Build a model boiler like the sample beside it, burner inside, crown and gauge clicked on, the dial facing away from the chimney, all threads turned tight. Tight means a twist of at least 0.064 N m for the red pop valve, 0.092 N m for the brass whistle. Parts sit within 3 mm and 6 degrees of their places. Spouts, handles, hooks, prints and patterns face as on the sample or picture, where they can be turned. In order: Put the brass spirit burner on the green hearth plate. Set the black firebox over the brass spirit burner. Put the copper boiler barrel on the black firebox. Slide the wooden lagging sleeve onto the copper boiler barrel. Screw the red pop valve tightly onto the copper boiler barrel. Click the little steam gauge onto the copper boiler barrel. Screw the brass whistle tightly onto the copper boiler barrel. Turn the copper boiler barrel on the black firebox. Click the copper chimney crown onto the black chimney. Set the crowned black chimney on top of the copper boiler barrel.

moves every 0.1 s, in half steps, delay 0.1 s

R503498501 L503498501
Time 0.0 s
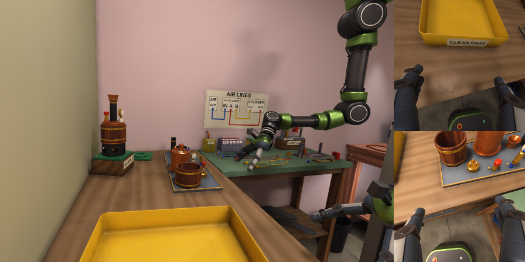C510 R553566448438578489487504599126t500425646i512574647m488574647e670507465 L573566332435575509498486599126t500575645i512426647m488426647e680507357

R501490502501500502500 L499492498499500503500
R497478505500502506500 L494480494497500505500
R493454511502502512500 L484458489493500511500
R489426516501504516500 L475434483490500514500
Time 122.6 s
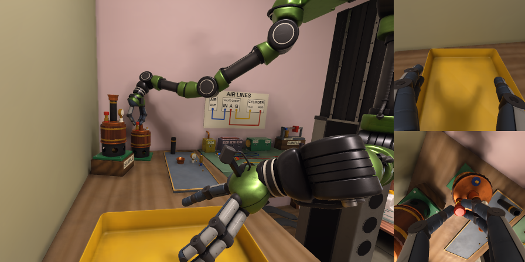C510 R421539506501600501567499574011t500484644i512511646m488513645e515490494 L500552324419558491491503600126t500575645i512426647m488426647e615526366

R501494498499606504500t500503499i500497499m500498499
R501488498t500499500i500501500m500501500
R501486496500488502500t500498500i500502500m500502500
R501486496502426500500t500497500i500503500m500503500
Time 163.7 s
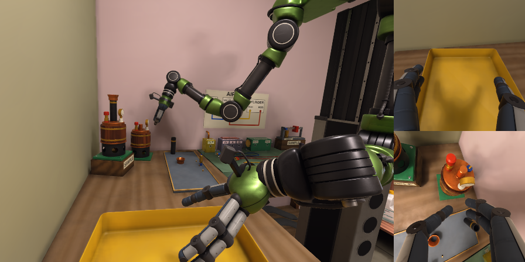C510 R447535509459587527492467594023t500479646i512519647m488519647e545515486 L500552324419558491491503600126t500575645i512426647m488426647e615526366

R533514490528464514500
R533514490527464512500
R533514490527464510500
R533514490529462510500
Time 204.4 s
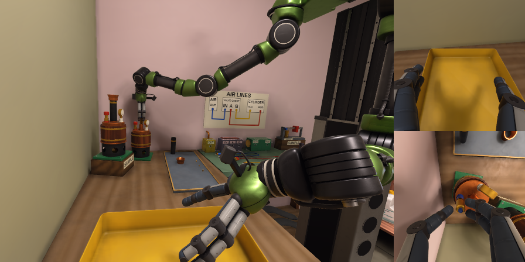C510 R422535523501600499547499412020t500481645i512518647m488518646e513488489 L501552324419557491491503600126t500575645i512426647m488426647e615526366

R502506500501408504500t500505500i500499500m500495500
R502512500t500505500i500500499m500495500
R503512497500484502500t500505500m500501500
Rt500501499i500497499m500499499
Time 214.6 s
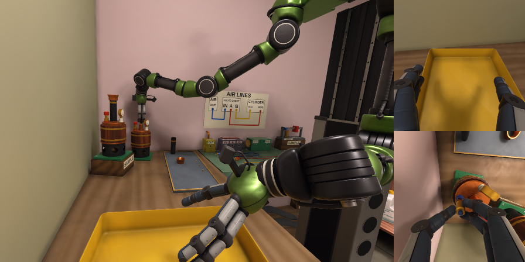C510 R421536523500600498530498405005t500487645i512513647m488506645e513488489 L500553324419558491491503600126t500575645i512426647m488426647e615526366

R506490499504578499500t500500499i500499500m500499500
R504486499502516500500t500498500i500501500m500502500
R504486499500448500500t500497500i500502500m500503500
R504486499500398500500t500496500i500503500m500504500
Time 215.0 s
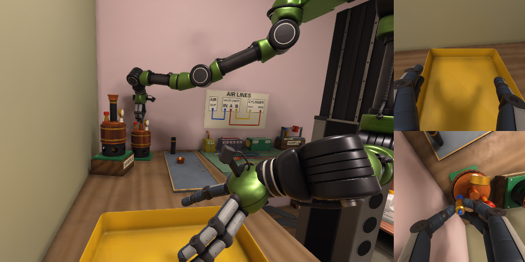C510 R421536523500600500492500400009t500485645i512515647m488507646e505476489 L500553324419558491491503600126t500575645i512426647m488426647e615526366

R504492501500370500500t500495500i500504499m500509500
R502494501502360501500t500504500i500494500m500497501
R500498500500358502500t500504500i500495500m500497501
R500502498503378503500i500495500m500497501
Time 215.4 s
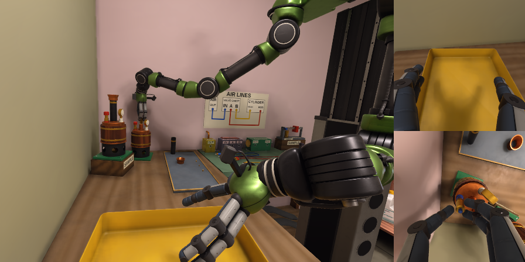C510 R421535523501600499561499421013t500483645i512515647m488511646e514489490 L501552324419557491491503600126t500575645i512426647m488426647e615526366

R501508498501422504500t500502500i500499499m500501500
R503514497t500503499i500495498m500497499
Rt500507497i500491497m500494497
Rt500511495i500489496m500491496
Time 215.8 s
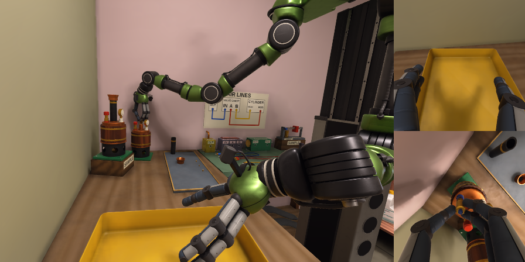C510 R421536523500600500589500455008t500486645i512514647m488508646e519495492 L501552324419557491491503600126t500575645i512426647m488426647e615526366

hold
hold
R502502501500536500500m500494498
R502502501500570498500
R501502504500598500500
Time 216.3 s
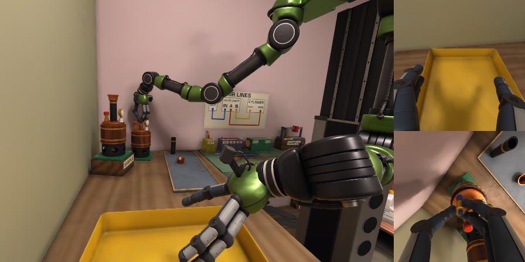C510 R421536523499600500587500452005t500487644i512513646m488506645e519495492 L500553324419557491491503600126t500575645i512426647m488426647e615526366

R503502503502606500500
R503500503502608500500
R505500503502610500500
R507500503502610500500
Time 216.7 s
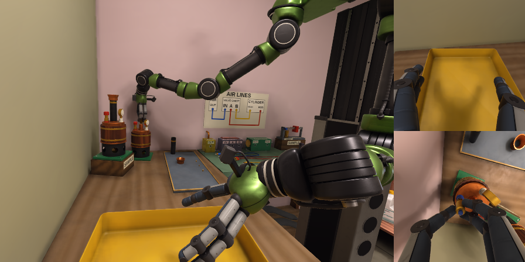C510 R421536523500600499548499412005t500487644i512513646m488506645e514489489 L500553324419557491491503600126t500575645i512426647m488426647e615526366

R509500502502604500500t500507497i500492497m500496498
R508494500502574500500t500502499i500497499m500499499
R506488499501534498500t500499500i500501500m500501500
R506488499501472498500t500498500i500502500m500502500
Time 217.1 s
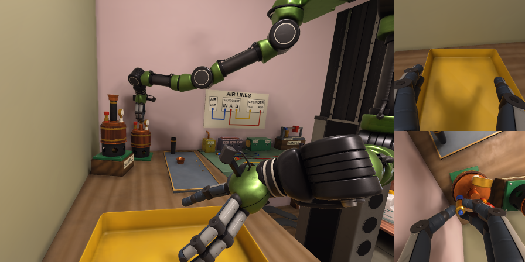C510 R422536524499600499492499400006t500487644i512513646m488506645e506477489 L500553324419558491491503600126t500575645i512426647m488426647e615526366

R504486501500420500500t500497500i500503500m500503500
R504490501500382500500t500496500i500504500m500504500
R502492501500366502500t500501501i500497500m500499501
R502496500502360501500i500495500
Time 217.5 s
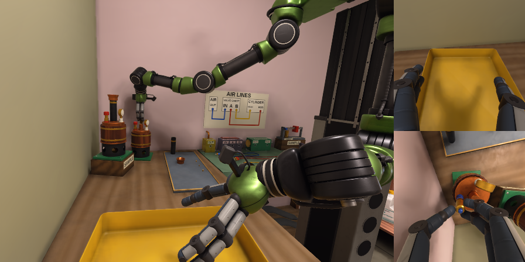C510 R422535523501600499524499403012t500484644i512516646m488509646e510485489 L500553324419558491491503600126t500575645i512426647m488426647e615526366

R501498498500364502500i500495500m500502501
R502506500500400502500t500504500i500499500
R504512499500450502500t500505500
R504512501500520502500t500503498i500496498m500496499
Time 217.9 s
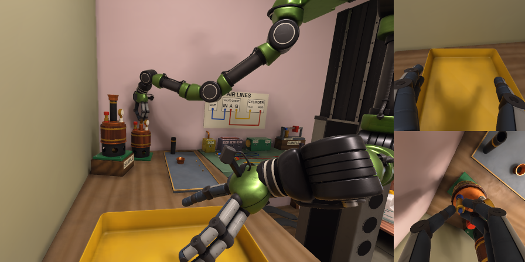C510 R421535523501600500584499446009t500485646i512514647m488509646e518494491 L501553324419557491491503600126t500575645i512426647m488426647e615526366

R504510501500580500500t500506497i500491497m500491497
R504506501500620500500t500510495i500489496m500487496
R503502503500638500500i500491497m500490496
R505502503502644500500m500491497
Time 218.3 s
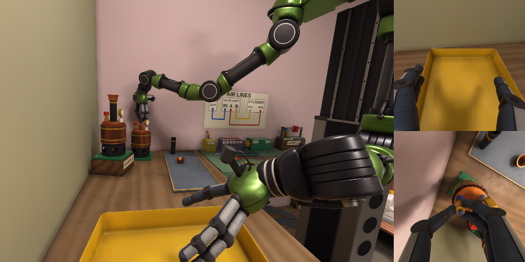C510 R422536523501600499566499425006t500487645i512512646m488508646e516492490 L501552324419557491491503600126t500575645i512426647m488426647e615526366

R507500503504640499500t500508497i500494498m500494498
R507496503504604499500t500503499i500498499m500498499
R504490501504554499500t500499500i500501500m500501500
R504488501502484500500t500498500i500502500m500502500
